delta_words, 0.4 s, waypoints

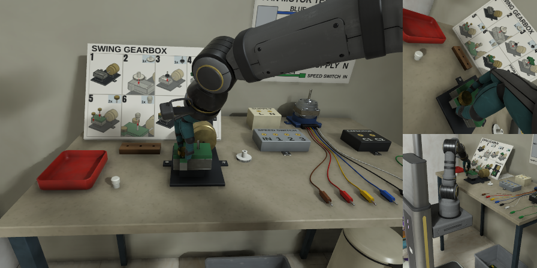R -26 240 426, 0 100 -2, -40 2 92, 17, tips 13 19 104, 13 60 106, 5 36 61. Base. Camera 1179, 2 42 91, 100 -4 0

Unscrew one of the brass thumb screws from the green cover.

R left 1 up 2 away 1 tipaway 1 cw 56 tipright 1 open 1t500500500i500500500m500500501 B500500500
